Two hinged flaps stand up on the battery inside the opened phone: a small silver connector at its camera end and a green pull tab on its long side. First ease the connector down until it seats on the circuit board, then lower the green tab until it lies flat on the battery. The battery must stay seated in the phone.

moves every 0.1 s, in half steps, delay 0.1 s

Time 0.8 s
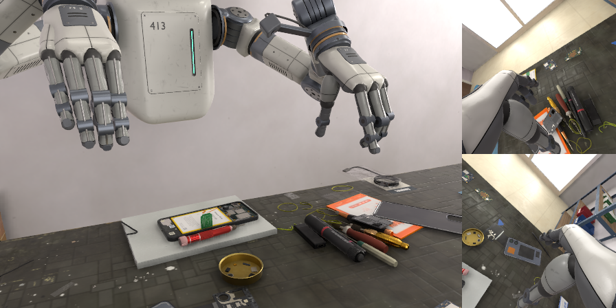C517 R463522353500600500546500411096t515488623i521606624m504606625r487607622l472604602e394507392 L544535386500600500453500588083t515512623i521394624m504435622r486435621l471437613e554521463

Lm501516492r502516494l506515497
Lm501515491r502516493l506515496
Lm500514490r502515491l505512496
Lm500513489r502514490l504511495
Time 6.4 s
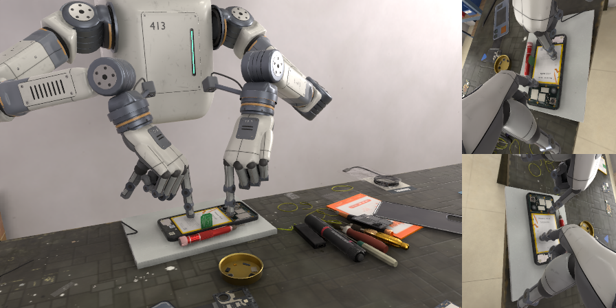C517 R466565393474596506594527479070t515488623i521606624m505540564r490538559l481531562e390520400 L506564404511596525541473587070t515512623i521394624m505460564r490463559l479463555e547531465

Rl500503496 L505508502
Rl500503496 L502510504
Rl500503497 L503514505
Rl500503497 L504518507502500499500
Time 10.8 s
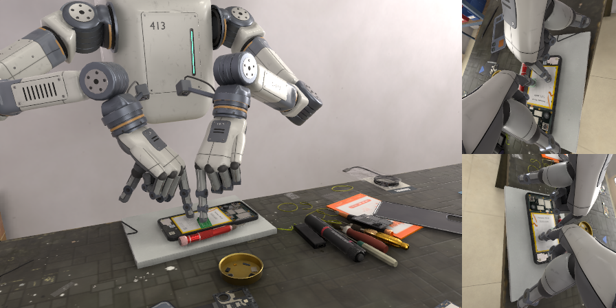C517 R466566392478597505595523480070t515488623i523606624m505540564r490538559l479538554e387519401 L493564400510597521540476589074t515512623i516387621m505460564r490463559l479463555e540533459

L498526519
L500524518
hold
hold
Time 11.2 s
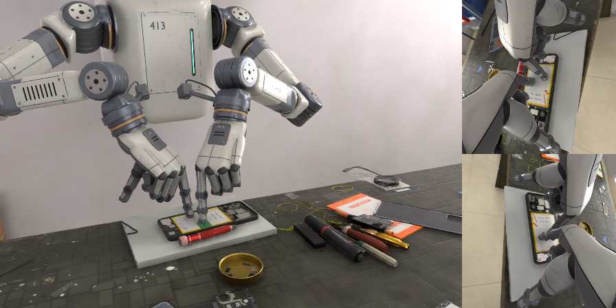C517 R466566392478597505595523480070t515488623i523606624m505540564r490538559l479538554e387519401 L493565402510597521540477589075t515512623i516385620m505460564r490463559l479463555e540534461

hold
R495518498 L499510503
R497512499 L499502494
R500502500 L500494487
R504490503 L501488484
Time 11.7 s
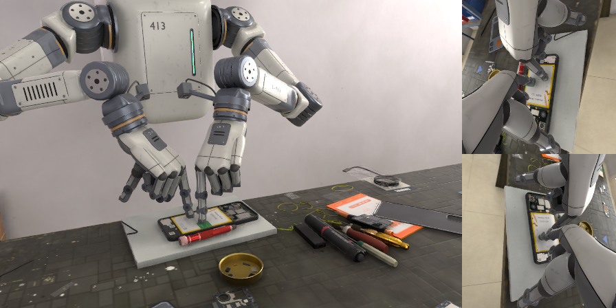C517 R466565393477597505595524480070t515488623i523606624m505540564r490538559l479538554e388520401 L493565400510597522541475588073t515512623i518389622m505460564r490463559l479463555e539533459

R503480501 L501480488
R499474498 L504472494
R496464493 L510464497
R494454487 L516456497
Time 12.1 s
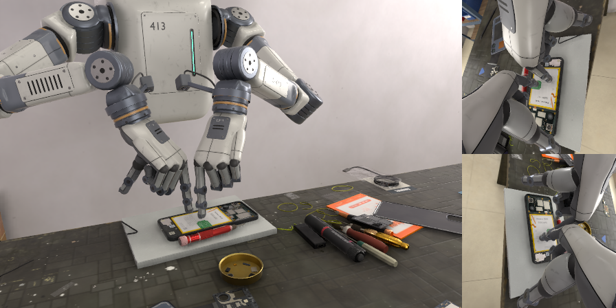C517 R466561392473596506594527479070t515488623i521606624m505540564r490538559l479538554e390518399 L494560399511596525541473587070t515512623i521394624m505460564r490463559l479463555e539530455

R490456480 L522454496
R487460473e491460487 L529458495
R489470477e486442485 L527470496
R492482484e485442487 L521484497
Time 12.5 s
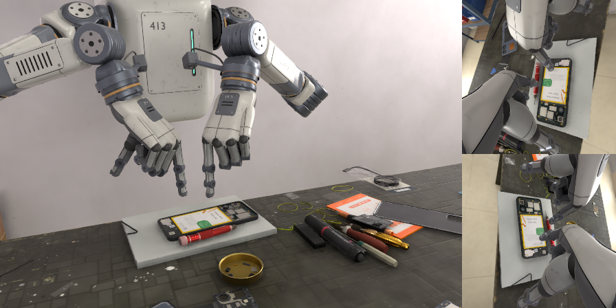C517 R463550387473596506594528479070t515488623i521606624m505540564r490538559l479538554e388509396 L500549398512596525541473587070t515512623i521394624m505460564r490463559l479463555e542526453

R496494491e495466494 L508494498
hold
hold
L500502500
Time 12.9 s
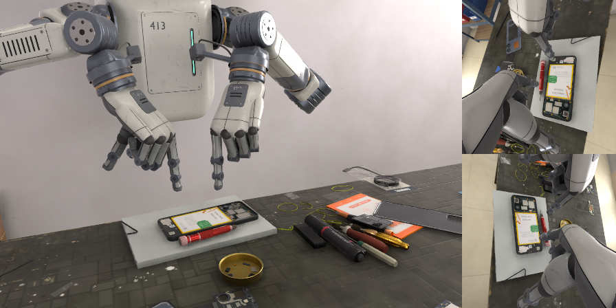C517 R463550386473596506594528479070t515488623i521606624m505540564r490538559l479538554e387505395 L501548397512596525541473587070t515512623i521394624m505460564r490463559l479463555e542525453

hold
hold
hold
hold
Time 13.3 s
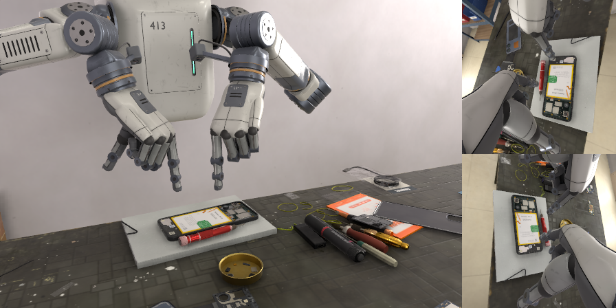C517 R463550386473596506594528479070t515488623i521606624m505540564r490538559l479538554e387505395 L501549397512596525541473587070t515512623i521394624m505460564r490463559l479463555e542525453

hold
hold
hold
hold
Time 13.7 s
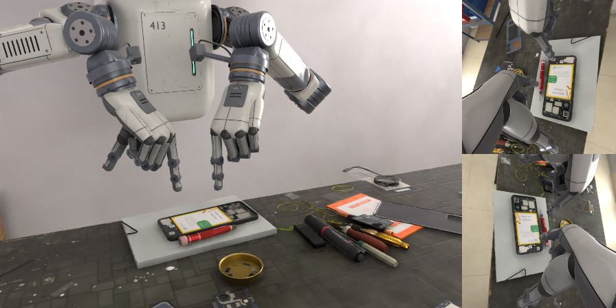C517 R463550386473596506594528479070t515488623i521606624m505540564r490538559l479538554e387505395 L501549397512596525541473587070t515512623i521394624m505460564r490463559l479463555e542525453

done
